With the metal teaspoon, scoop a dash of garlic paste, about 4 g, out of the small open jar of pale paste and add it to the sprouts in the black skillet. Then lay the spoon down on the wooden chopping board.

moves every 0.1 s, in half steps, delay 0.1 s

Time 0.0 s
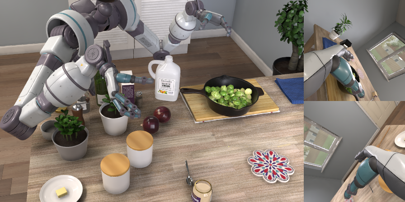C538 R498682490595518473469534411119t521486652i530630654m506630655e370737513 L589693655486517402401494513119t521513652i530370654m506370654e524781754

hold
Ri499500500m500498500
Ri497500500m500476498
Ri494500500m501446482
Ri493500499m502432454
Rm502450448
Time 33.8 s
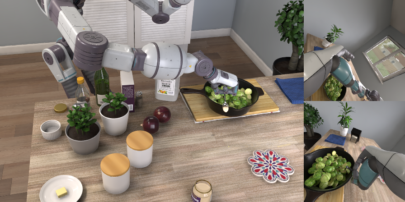C538 R592727560512596527599490490000t524545633i528565636m509555588e450653518 L589643655486516402401494513119t521513652i530370654m506370654e521720771

R526496610509478498500e547516530
R524498601513478500500e542524530
R525492587517482501500e539532530
R523492567524484503500e530546529
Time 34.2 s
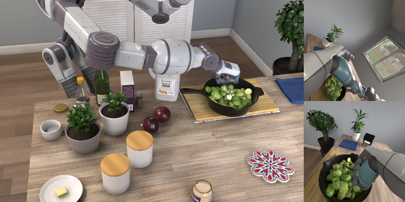C538 R597726583508593535599490505000t524545633i528565636m509555588e460657524 L589643655486516402401494513119t521513652i530370654m506370654e521720771

R522492553531486505500e523560530
R520488541536488506500e520568533
R517490535539490509500e520570536
R517492523539492509500e519568537
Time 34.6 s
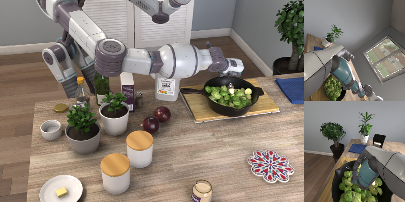C538 R601724594501585552599491512000t524545633i528565636m509555588e466667531 L589643655486516402401494513119t521513652i530370654m506370654e521720771

R516492510539494509500e519560537
R512494492539498509500e513552534
R508494482540500510500
R508494475539500511500
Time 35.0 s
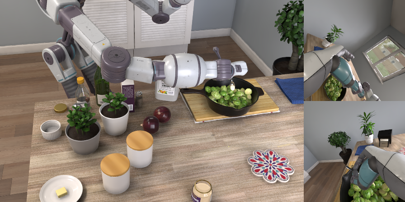C538 R604722596493565576599494514000t524545633i528565636m509555588e470680538 L589643655486516402401494513119t521513652i530370654m506370654e521720771

R508496475539500511500
R510496475539500511500
R509498477539500511500
R507494478539500511500
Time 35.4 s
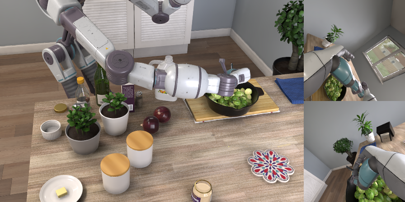C538 R605720592488540591599498513000t524545633i528565636m509555588e474688546 L589643655486516402401494513119t521513652i530370654m506370654e521720771

R506496476539500511500
R507496478536500511500
R507496481533500511500
R505496485525500508500
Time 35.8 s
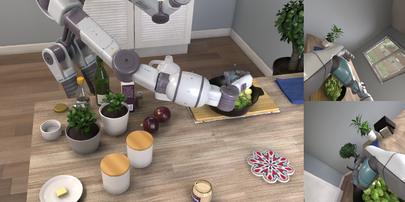C538 R606717587486514598599502513000t524545633i528565636m509555588e480691555 L589643655486516402401494513119t521513652i530370654m506370654e521720771

R502498490518500506500
hold
hold
hold
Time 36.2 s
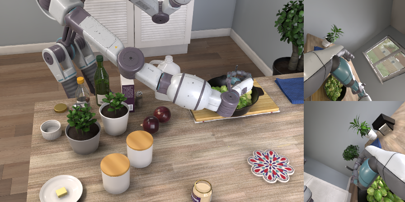C538 R607717586486502599599504514000t524545633i528565636m509555588e484691561 L589643655486516402401494513119t521513652i530370654m506370654e521720771

hold
hold
hold
hold
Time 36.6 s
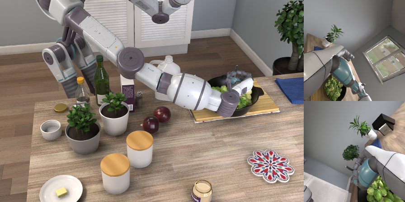C538 R607717586486502599599504514000t524545633i528565636m509555588e484691561 L589643655486516402401494513119t521513652i530370654m506370654e521720771

hold
hold
hold
hold
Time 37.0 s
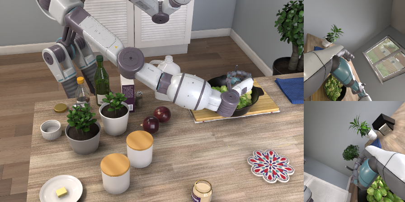C538 R607717586486502599599504514000t524545633i528565636m509555588e484691561 L589643655486516402401494513119t521513652i530370654m506370654e521720771

hold
hold
hold
hold
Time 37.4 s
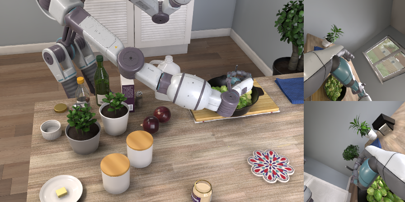C538 R607717586486502599599504514000t524545633i528565636m509555588e484691561 L589643655486516402401494513119t521513652i530370654m506370654e521720771

hold
hold
hold
hold
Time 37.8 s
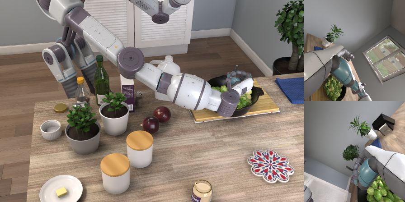C538 R607717586486502599599504514000t524545633i528565636m509555588e484691561 L589643655486516402401494513119t521513652i530370654m506370654e521720771

hold
hold
hold
hold
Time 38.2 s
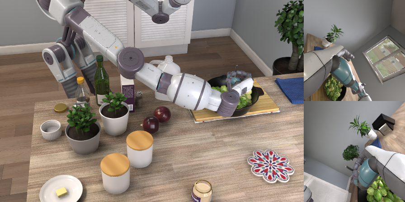C538 R607717586486502599599504514000t524545633i528565636m509555588e484691561 L589643655486516402401494513119t521513652i530370654m506370654e521720771

hold
hold
hold
hold
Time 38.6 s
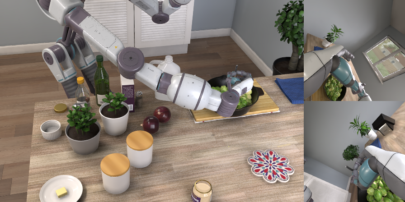C538 R607717586486502599599504514000t524545633i528565636m509555588e484691561 L589643655486516402401494513119t521513652i530370654m506370654e521720771

hold
hold
hold
hold
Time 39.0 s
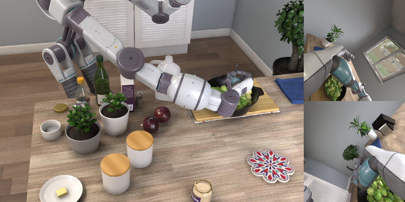C538 R607717586486502599599504514000t524545633i528565636m509555588e484691561 L589643655486516402401494513119t521513652i530370654m506370654e521720771

hold
hold
hold
hold
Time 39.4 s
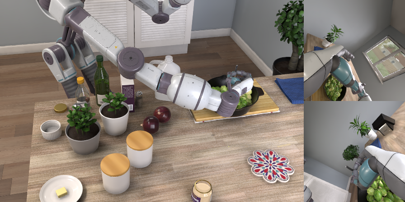C538 R607717586486502599599504514000t524545633i528565636m509555588e484691561 L589643655486516402401494513119t521513652i530370654m506370654e521720771

R498500501497498497500
R497500505492494494500
R495500510482488489500
R493500514475484487500
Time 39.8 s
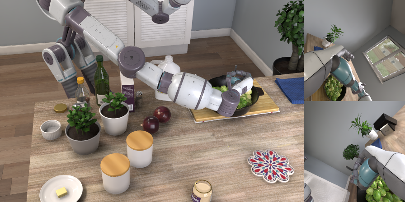C538 R606717586484507598599502516000t524545633i528565636m509555588e485690562 L589643655486516402401494513119t521513652i530370654m506370654e521720771

R490500516471482485500
R487502516469480485500
R487500516469480482500
R489500518469480482500
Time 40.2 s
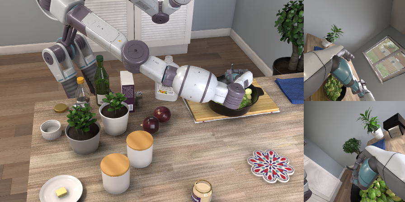C538 R604718589473529592596496529000t524545633i528565636m509555588e489684563 L589643655486516402401494513119t521513652i530370654m506370654e521720771

R489502518469480482500
R487502519467480483500
R487502519467480483500
R487500519469480482500
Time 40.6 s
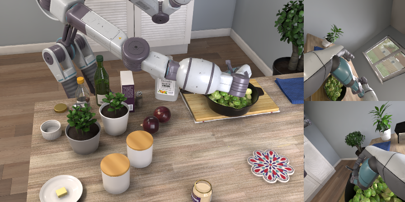C538 R601720593466552578590493544000t524545633i528565636m509555588e489680561 L589643655486516402401494513119t521513652i530370654m506370654e521720771

R484500522472478482500
R481502521473476484500
R479500521477474483500
R474500522480472483500
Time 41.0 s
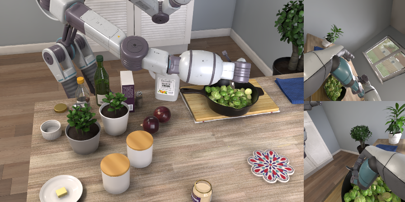C538 R597721596463571559580493559000t524545633i528565636m509555588e488677557 L589643655486516402401494513119t521513652i530370654m506370654e521720771

R470502523480470483500
R468500525483468483500e497484487
R468498525483468483500
R468500525483468483500
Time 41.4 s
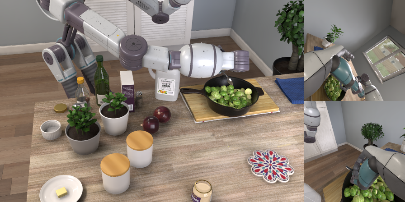C538 R591722600462583540564493576000t524545633i528565636m509555588e487675554 L589643655486516402401494513119t521513652i530370654m506370654e521720771

R468498525483468483500
R467500523484468485500
R467502523484468485500
R466506524486468483500
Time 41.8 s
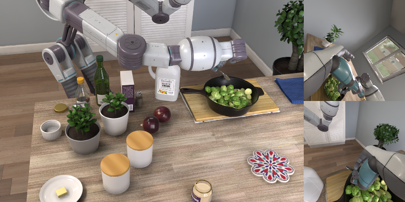C538 R585722604465591521545497589000t524545633i528565636m509555588e486672552 L589643655486516402401494513119t521513652i530370654m506370654e521720771

R464510526489468481500e484496482
R461516525492468478500e480502477
R458522525496468477500e475512477
R457526524499468477500
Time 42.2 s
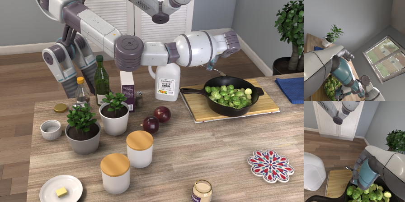C538 R577725609477597506522500597000t524545633i528565636m509555588e483672548 L589643655486516402401494513119t521513652i530370654m506370654e521720771

R457524524500468476500
R457528524500468476500
R458528525499470477500
R460532524500472479500
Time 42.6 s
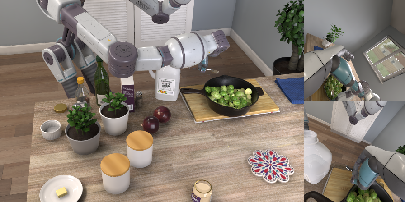C538 R569731614494600501499499600000t524545633i528565636m509555588e477677543 L589643655486516402401494513119t521513652i530370654m506370654e521720771

R466542519500476482500e475524487
R477554510501482486500e478526493
R487568506501488489500e483534502
R495580504502494493500e485540507
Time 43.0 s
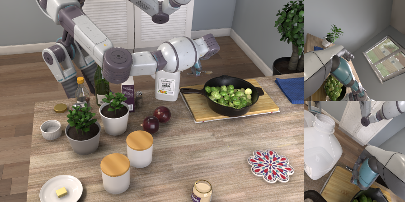C538 R564740617506600501483500599000t524545633i528565636m509555588e471682541 L589643655486516402401494513119t521513652i530370654m506370654e521720771

R497586500502496493500e487542509
R500578500502498493500
R499566498500498494500
R500552500
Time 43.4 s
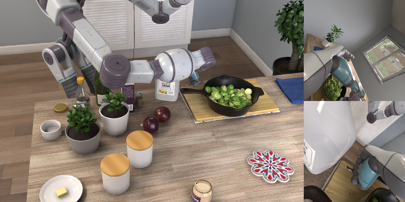C538 R564757617511599502481500598000t524545633i528565636m509555588e469690543 L589643655486516402401494513119t521513652i530370654m506370654e521720771

R500534500
R500524500
R500514500t502504498
R500508500
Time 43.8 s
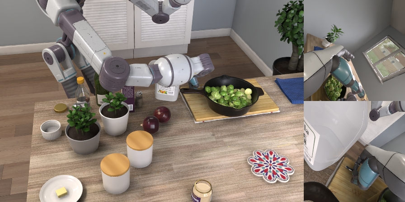C538 R564764617512599502480500598000t524545633i528565636m509555588e468695544 L589643655486516402401494513119t521513652i530370654m506370654e521720771

hold
R500500500502500499500
hold
hold
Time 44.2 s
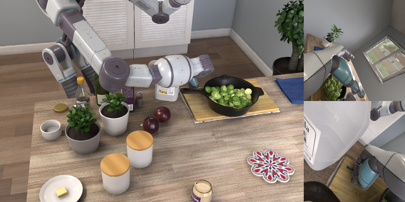C538 R564765617512599503481500598000t524545633i528565636m509555588e467696545 L589643655486516402401494513119t521513652i530370654m506370654e521720771

hold
hold
hold
hold
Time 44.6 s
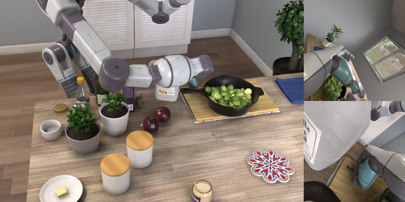C538 R564765617512599503481500598000t524545633i528565636m509555588e467696545 L589643655486516402401494513119t521513652i530370654m506370654e521720771

hold
Rt501503499i500498499
Rt500501500i500499500
Rt500499500i500501500
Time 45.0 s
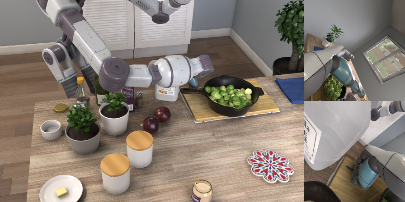C538 R564765617512599503480500598000t524545633i528565636m509555588e467696545 L589643655486516402401494513119t521513652i530370654m506370654e521720771

hold
Rt500498500i500501500
Rt500498500i500502500
Rt500496500i499504500
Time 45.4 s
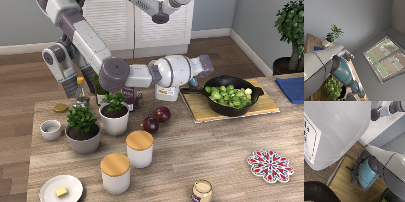C538 R564765617512599503480500598000t524544633i528566636m509555588e467696545 L589643655486516402401494513119t521513652i530370654m506370654e521720771

Rt500494500i499509500m500500502
Rt500491501i498512500m500500503
Rt501492501i499511499
Rt500496500m499500503
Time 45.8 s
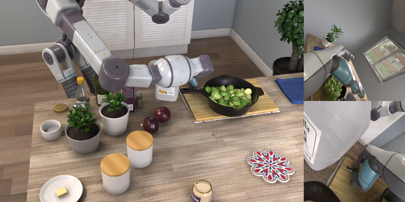C538 R564765617512599503480500598009t524536634i526576636m509555590e467696545 L589643655486516402401494513119t521513652i530370654m506370654e521720771

hold
Rt500502499i500501500
R500494500t500502500m500500501
R500484500
